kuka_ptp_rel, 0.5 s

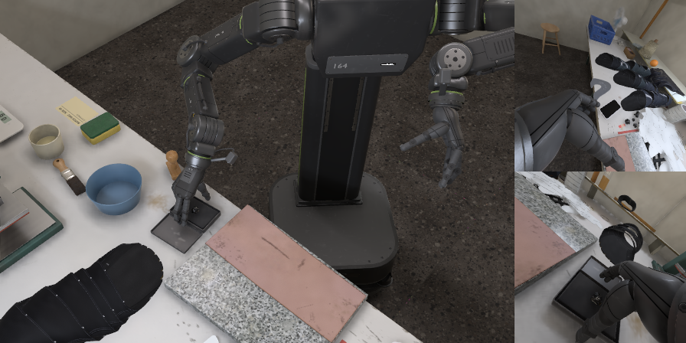R joints -38 41 23 128 18 -63 55, 349 -434 24, 12 5 -99, 79 -61 6, 81, tips 13 -11 103, 20 89 104, 5 90 105, -9 33 56, -18 32 50. L joints 121 38 -108 128 -121 68 -2, 508 36 333, 47 -71 -52, -61 -69 39, 81, tips 13 10 103, 18 -89 104, 3 -90 105, -11 -90 102, -24 -88 86. Torso joints 664. Camera 1204 -304 1108, -67 2 -74, 4 100 -1

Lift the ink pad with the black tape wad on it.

R: PTP_REL {A1 0.12, A2 -0.34, A3 -0.50, A4 -0.68, A5 -0.49, A6 0.73, A7 -0.10}
R: SET_thumb({thumb_x 0.1, thumb_y 4.8, thumb_z 0.9})
R: SET_index({index_x 0.0, index_y -6.5, index_z 1.0})
R: SET_middle({middle_x 0.5, middle_y -5.5, middle_z 0.0})
